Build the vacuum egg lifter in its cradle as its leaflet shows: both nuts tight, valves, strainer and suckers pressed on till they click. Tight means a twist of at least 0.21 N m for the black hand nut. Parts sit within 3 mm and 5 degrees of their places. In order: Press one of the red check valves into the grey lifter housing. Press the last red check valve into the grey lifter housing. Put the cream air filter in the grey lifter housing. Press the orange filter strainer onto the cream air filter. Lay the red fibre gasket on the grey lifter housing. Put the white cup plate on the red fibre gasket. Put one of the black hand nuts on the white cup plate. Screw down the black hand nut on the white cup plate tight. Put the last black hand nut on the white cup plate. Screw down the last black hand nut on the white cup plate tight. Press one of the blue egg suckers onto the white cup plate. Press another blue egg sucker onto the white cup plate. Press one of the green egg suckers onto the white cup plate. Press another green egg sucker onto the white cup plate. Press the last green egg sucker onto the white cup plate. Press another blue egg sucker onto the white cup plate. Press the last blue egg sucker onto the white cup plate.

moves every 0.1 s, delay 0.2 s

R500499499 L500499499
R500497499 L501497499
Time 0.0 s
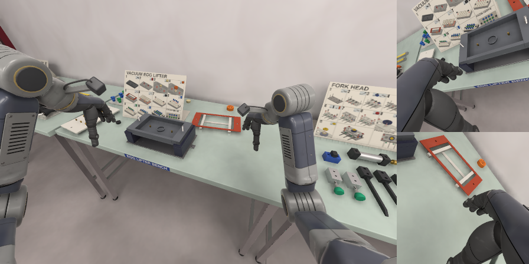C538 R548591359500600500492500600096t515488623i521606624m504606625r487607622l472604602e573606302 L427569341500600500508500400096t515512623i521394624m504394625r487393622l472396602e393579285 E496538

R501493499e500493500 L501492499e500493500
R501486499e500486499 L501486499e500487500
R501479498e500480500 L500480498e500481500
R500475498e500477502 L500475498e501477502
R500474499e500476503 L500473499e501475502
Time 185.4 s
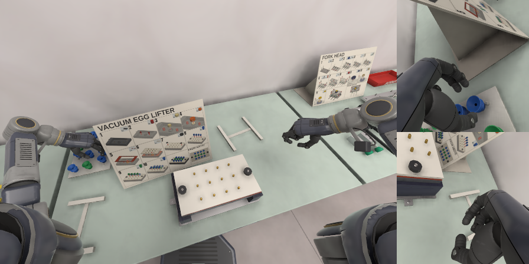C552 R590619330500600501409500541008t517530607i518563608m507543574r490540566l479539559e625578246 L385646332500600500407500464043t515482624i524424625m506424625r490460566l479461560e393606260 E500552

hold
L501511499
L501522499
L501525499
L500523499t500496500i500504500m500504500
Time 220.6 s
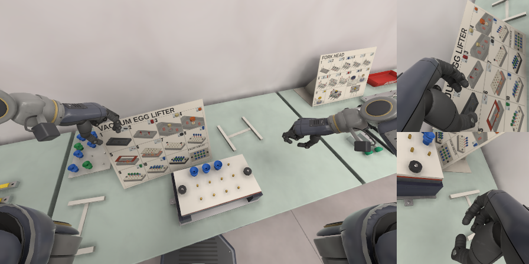C552 R590619330500600501409500541008t517530607i518563608m507543574r490540566l479539559e625578246 L427591318500600501444501417043t515482624i523424626m506424626r490459566l479461559e374574241 E500552

L449511501
L450515501499501501500e503507491
L451520501499502501500e503506493
L453523501e503507496
L456528501500501500500e504510498
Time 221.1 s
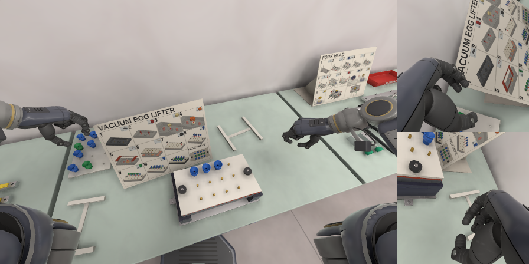C552 R590619330500600501409500541008t517530607i518563608m507543574r490540566l479539559e625578246 L397598320500600500441500419043t515482624i523424626m506424626r490459566l479461559e377581232 E500552

L459531501500501500500e503509501
L462535501501502501500
L465538501
L468540501500501501500
L470542501500502501500e503509509
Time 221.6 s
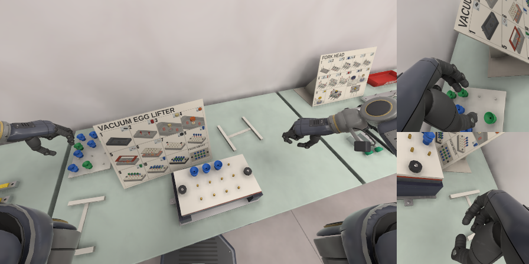C552 R590619330500600501409500541008t517530607i518563608m507543574r490540566l479539559e625578246 L377614320500600500439501421043t515482624i523424626m506424626r490459566l479461559e379585232 E500552

L473544501e503508510
L476545500e504510511
L479543500e504510513
L483538500e503509513
L491522499
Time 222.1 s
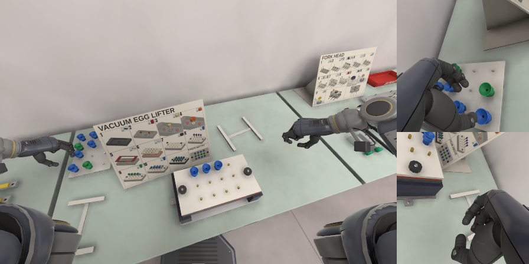C552 R590619330500600501409500541008t517530607i518563608m507543574r490540566l479539559e625578246 L361638321500600500438500422043t515482624i523424626m506424626r490459566l479461559e381591237 E500552

L498507499
hold
hold
hold
hold
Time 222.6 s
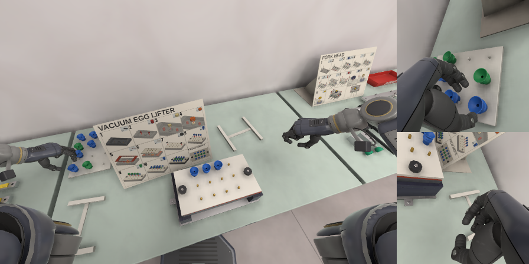C552 R590619330500600501409500541008t517530607i518563608m507543574r490540566l479539559e625578246 L358646321500600500438500422043t515482624i523424626m506424626r490459566l479461559e382594240 E500552

L499510500
L497520500500501500500
L498525500
L500524499t500496500i500505500m500505500
L500515499t500488500i500512500m500513500
L500505499t500488500i500512500m500513500
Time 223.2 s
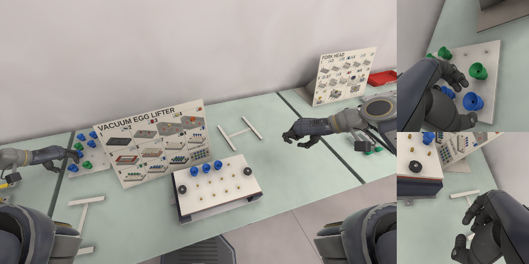C552 R590619330500600501409500541008t517530607i518563608m507543574r490540566l479539559e625578246 L357653321500600500437500422043t515482624i523424626m506424626r490459566l479461559e383596242 E500552

L501501499t500489500m500506499
L501500499t500500499i500502499
Lt501493497i500505498m500504498r500500499
Lt502485495i499508497m500508497r500500497l500500497
Lt503480494i499510497m500510496
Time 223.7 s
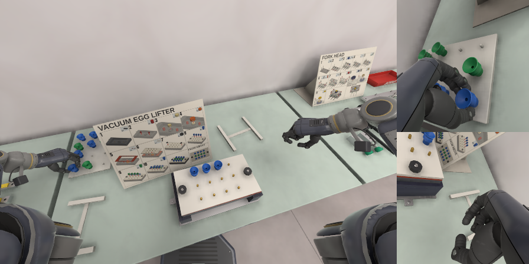C552 R590619330500600501409500541008t517530607i518563608m507543574r490540566l479539559e625578246 L357658321499600500437500422023t515473625i524434626m506435626r490459566l479461559e384597243 E500552

Lm500509497r500500497
L501499499r500500497l501499498
Ll501499498
Lr500500497l501499498
Ll500500498
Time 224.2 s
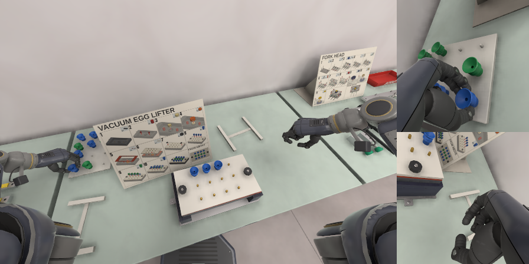C552 R590619330500600501409500541008t517530607i518563608m507543574r490540566l479539559e625578246 L357658321499600500437500422020t515472624i524436625m506437625r490460562l479460556e384597243 E500552

Lr500499497l500500498
hold
L501490499r500499498l500499498
L502475499e494490494
L503460499e492485491
L505450498r500499499e491484490
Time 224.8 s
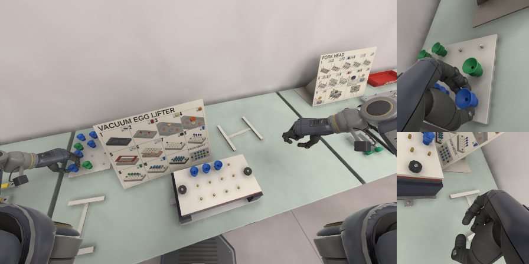C552 R590619330500600501409500541008t517530607i518563608m507543574r490540566l479539559e625578246 L357656321499600500437500422020t515472624i524436625m506437625r490459557l478459552e384597243 E500552

L509446498e492484491
L513447498e493484491
L518449499e493484492
L524451499e494486493
L530454498e496487493
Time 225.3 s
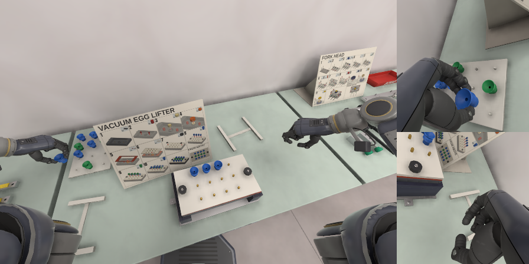C552 R590619330500600501409500541008t517530607i518563608m507543574r490540566l479539559e625578246 L361631321499600500437500422020t515472624i524436625m506437625r490458556l478458551e380589237 E500552

L535458498e497489494
L540463498e497491495
L544469497e498494497
L547474497e498494499
L550478498e498494501
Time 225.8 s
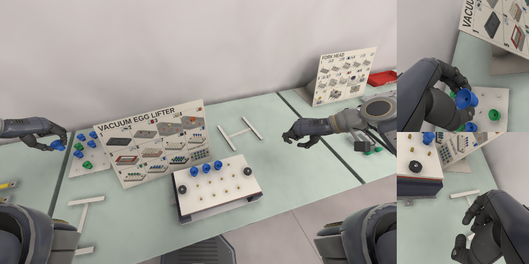C552 R590619330500600501409500541008t517530607i518563608m507543574r490540566l479539559e625578247 L381605321499600500437500422020t515472624i524436625m506437625r490458556l478458551e377582233 E500552

L552483498e498496504
L553487498e498497507
L553491497e498497510
L554494497e497496512
L554498497e498495519
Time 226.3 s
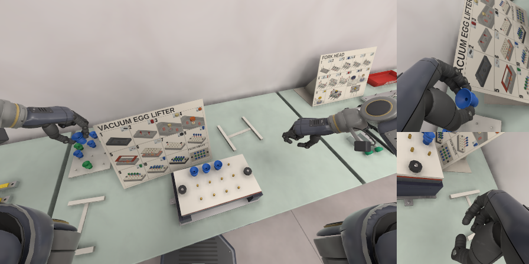C552 R590619330500600501409500541008t517530607i518563608m507543574r490540566l479539559e625578247 L406596320499600500437500422020t515472624i524436625m506437625r490458556l478458551e376579234 E500552

L554500498e498494524
L554502498e498493527
L554504497e500492532
L554506497e502492538
L554508497t504481494i498510497r499499500e505491544
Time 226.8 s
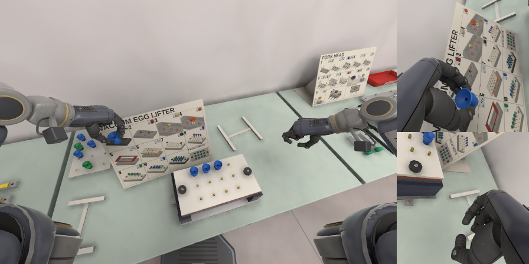C552 R590619330500600501409500541008t517530607i518563608m507543574r490540566l479539559e625578246 L435595320499600500437499422020t515472624i524436625m506437625r490458556l478458551e375576245 E500552

L553509497e510491549
L553510497e515492552
L552512497
L552513497
L552515497
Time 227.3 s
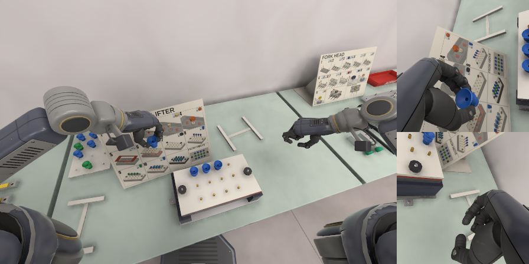C552 R590619330500600501409500541008t517530607i518563608m507543574r490540566l479539559e625578246 L465600319499600500437499422020t517472624i524436625m506437625r490457556l478458551e379570270 E500552

L552516497e542500551
L551517497e547501546
L550518498t501481494m500507497e549506539
L549519498e550510532
L549521497e551510526
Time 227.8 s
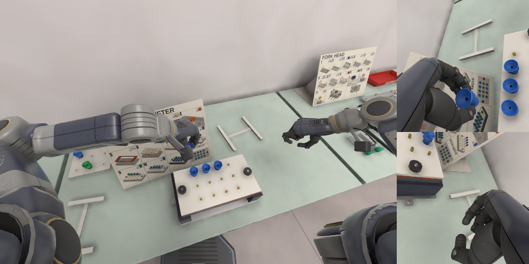C552 R590619330500600501409500541008t517530607i518563608m507543574r490540566l479539559e625578246 L496610318499600500437499422020t517472624i524436625m506437625r489457556l478458551e404571303 E500552

L548523497e551512520
L547524497e548512515
L541526497e542513509
L533527498
L521521499
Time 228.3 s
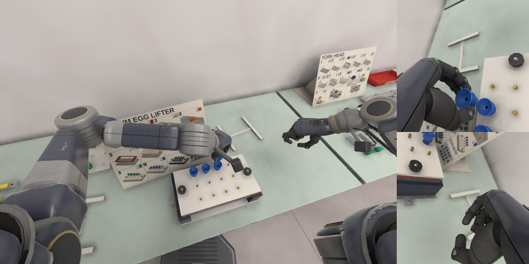C552 R589619330500600501409500541008t517530607i518563608m507543574r490540566l479539559e624578246 L520621318499600500437499422020t516471624i524436625m507437625r489457556l478458551e426575313 E500552

hold
L499501500
hold
hold
hold
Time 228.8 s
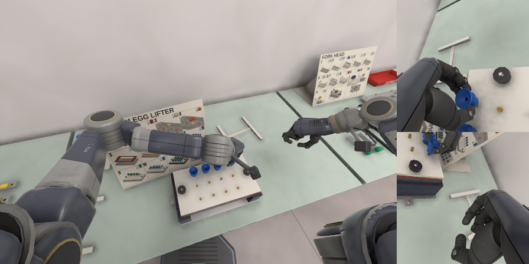C552 R589619330500600501409499541008t517530607i518563608m507543574r490540566l479539559e624578246 L530629318499600500437500422020t516471624i524436625m507437625r489457556l478458551e436580314 E500552

hold
hold
hold
L496498500
L494498501
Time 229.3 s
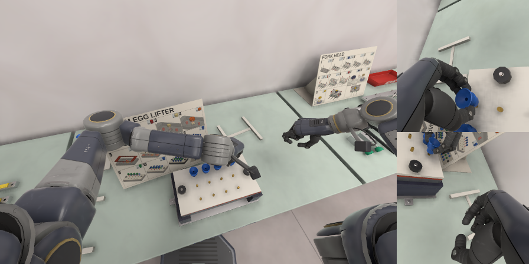C552 R589619330500600501409499541008t517530607i518563608m507543574r490540566l479539559e624578246 L530629318499600500437500422020t516471624i524436625m507437625r489457556l478458551e436580314 E500552

L495499501
L497501500
L499504499
L499507499
L499508498
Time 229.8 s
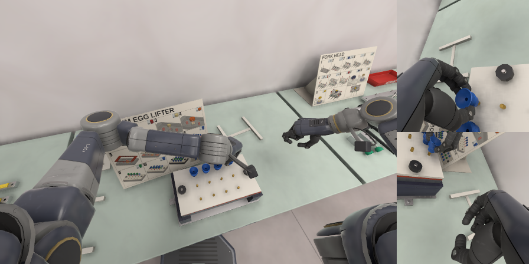C552 R589619330500600501409499541008t517530607i518563608m507543574r490540566l479539559e625578246 L529630318500600500437500422020t516471624i524436625m507437625r489457556l478458551e435580313 E500552

L499508499
L499508499
L499508499
Le500500500
hold
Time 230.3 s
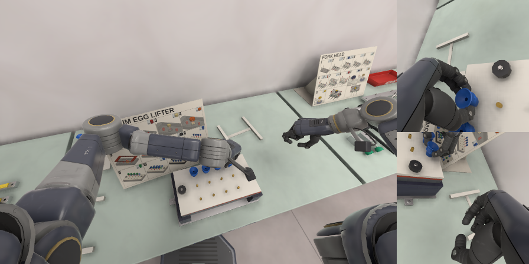C552 R589619330500600501409499541008t517530607i518563608m507543574r490540566l479539559e625578246 L529634318500600500437500422020t516472624i524436625m507437625r489457556l478458551e434583312 E500552

hold
L498500499
L498498499
L498498499500499500500
hold
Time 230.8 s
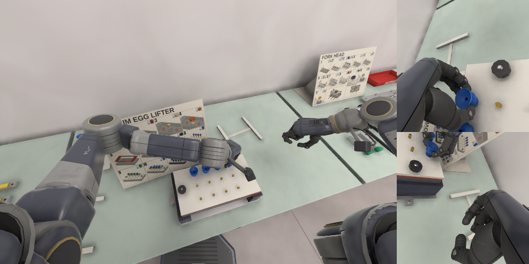C552 R589619330500600501409499541008t517530607i518563608m507543574r490540566l479539559e624578246 L529634318500600500437500422020t516471624i524436625m507437625r489457556l478458551e434582313 E500552

hold
Lt500486496i498508498m500506498
Lt500495499i499503499m500502499
Lt500501500i500499500m500499500
Lt500502500i500498500m500498500
Lt500503500i500497500m500497500
Lt500504500i500497500m500496500
Lt499507500i500493500m500492500r500502503l500500503
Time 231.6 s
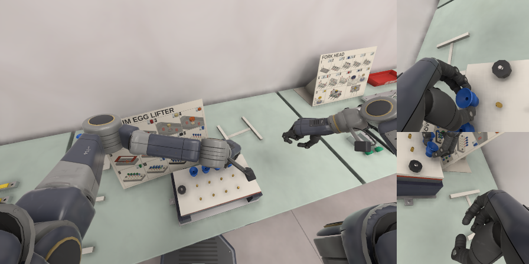C552 R589619330500600501409499541008t517530607i518563608m507543574r490540566l479539559e624578246 L529634318500600500438500422024t516473624i525433625m507435626r489457556l478458551e434582313 E500552

Li499495500r501503504l500501503
Lr500502506l501502506
Lr500500504l501501503
L499497499r500500503l500500503
L498486499r500500502l500500502
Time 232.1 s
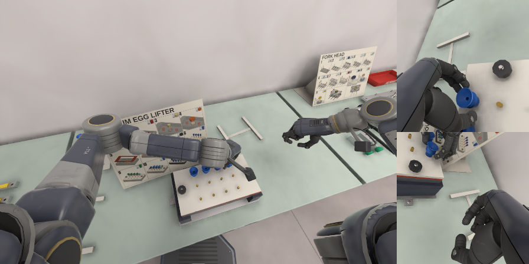C552 R589619330500600501409499541008t517530607i518563608m507543574r490540566l479539559e624578246 L529633318500600500438500422039t516480624i524427625m507426625r490460561l478460555e434582313 E500552

L494473499t500502501i500498500m500498500r500500502e496485504
L480466498500502500500r500500502e481481502
L466466496500503500500t500501500r500500502l501500501e465482497
L455471494500505500500e454486489
L450477492500508500500l500501501e446489481
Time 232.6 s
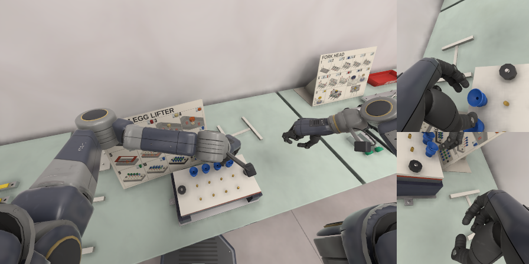C552 R589619330500600501409499541008t517530607i518563608m507543574r490540566l479539559e624578246 L525624318500600500437500423042t515482625i524425625m507425626r490460565l478460558e430577313 E500552

L448483490500509500500e443491473
L448488490499508500500e441495464
L447492490499508501500e441497455
L446495490500509501500e446498446
L446497490500509500500e449500436
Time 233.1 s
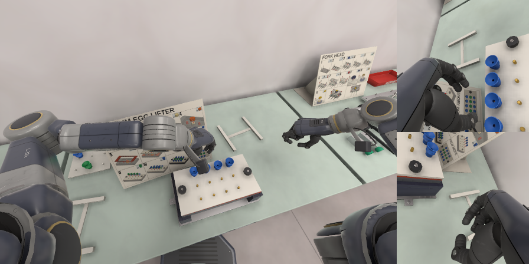C552 R589619330500600501409499541008t517530607i518563608m507543574r490540566l479539559e625578246 L500612314500600501427500431043t515482624i524425625m507424626r490460566l478461560e402572301 E500552

L446499491499508500500e457500431
L446501491499508500500e467503427
L446503492500509500500e478505427
L446505493500509500500e488506432
L446506494500509501500
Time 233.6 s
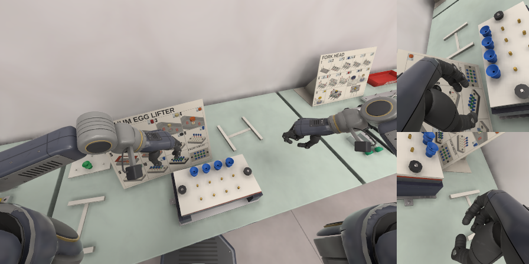C552 R590619330500600501409499541008t517530607i518563608m507543574r490540566l479539559e625578246 L471611309500600500417500444043t515482624i524425625m507424626r490460566l478461560e377572265 E500552

L446507495500509501500
L446509496499508501500
L446511497499508501500e505507470
L446512498500507501500e505503477
L447513499500504501500e504502482
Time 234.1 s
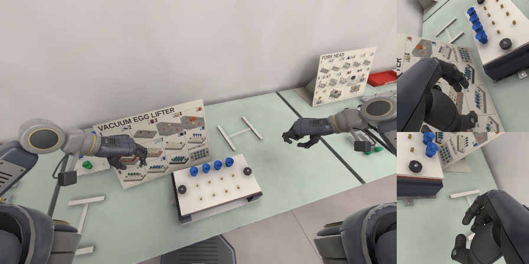C552 R590619330500600501409499541008t517530607i518563608m507543574r490540566l479539559e625578247 L442615306500600500410500457043t515482624i524425625m507424626r490460566l478461560e376577234 E500552

L448515500e504504488
L449516503e502503495
L449517505e501503501
L450519508e499502507
L452521510500501500500e498503513
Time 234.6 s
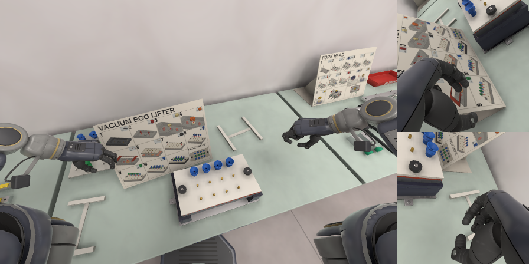C552 R590619330500600501409500541008t517530607i518563608m507543574r490540566l479539559e625578247 L413622306500600501407500463043t515482624i524425625m507424626r490460566l478461560e378579224 E500552

L454522514e497503520
L456523517500500501500e496502526
L459525521e497503532
L462527525e499504538
L469525527e501503540
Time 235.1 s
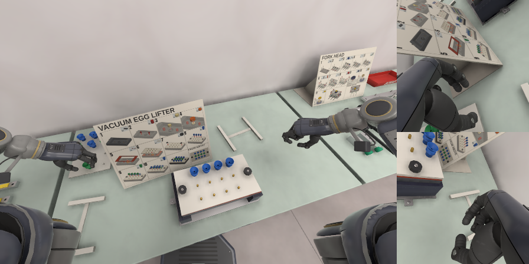C552 R590619330500600501409500541008t517530607i518563608m507543574r490540566l479539559e625578247 L387634313501600500407501464043t515482624i524425625m507424626r490460566l478461560e377581233 E500552

L477521525e502502538
L488512515
hold
L500499499
hold
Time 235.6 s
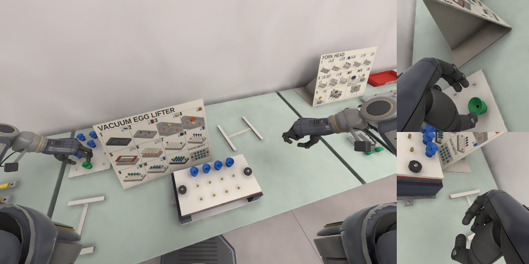C552 R590619330500600501409500541008t517530607i518563608m507543574r490540566l479539559e625578246 L372646325500600500407500464043t515482624i524425625m507424626r490460566l478461560e378583251 E500552

L500501499
L499511500
L499520500
L499525500
L499523500t500496500i500504500m500505500
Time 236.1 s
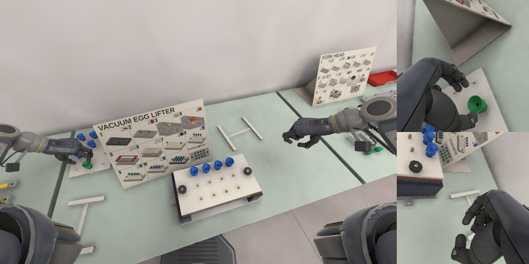C552 R590619330500600501409500541008t517530607i518563608m507543574r490540566l479539559e625578246 L372648325500600500407500464043t515482624i524425625m507424626r490460566l478461560e378584252 E500552

L500515499t500488500i500512500m500513500
L501505499i500512500m500513500
Lt500489500m499506500
L500500499t500502500
Lt500494498i499504499m499505498r500500499l501500499
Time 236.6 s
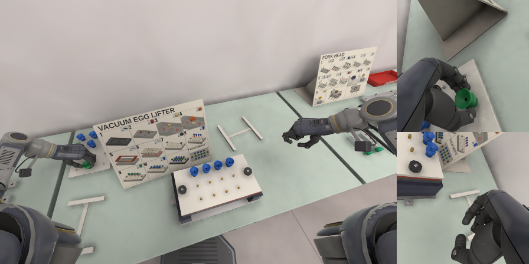C552 R590619330500600501409500541008t517530607i518563608m507543574r490540566l479539559e625578246 L372658325500600500407500464024t515473624i524434626m507434626r490460566l478461560e380588254 E500552

Lt501486496i499507498m500509497r500500497l501500497
Lt502479494i499510497m500510496
L500499499t502481494r500500497l501500497
L503493495t502480494i498511497m500510496r500500497l501499497
L508482489m500511496e494493483
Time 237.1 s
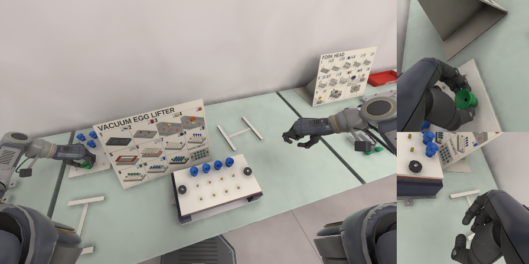C552 R590619330500600501409500541008t517530607i518563608m507543574r490540566l479539559e625578246 L371658325500600500407500464021t515472624i524436626m506437625r490460564l479461557e380588254 E500552

L516473481500501500500r500500497l500500498e493491470
L526470472500503500500l500500498e495493462
L534470469500505500500r500499497l500500498e498494461
L538471470500507499500e501495466
L541473472500507499500e502496471
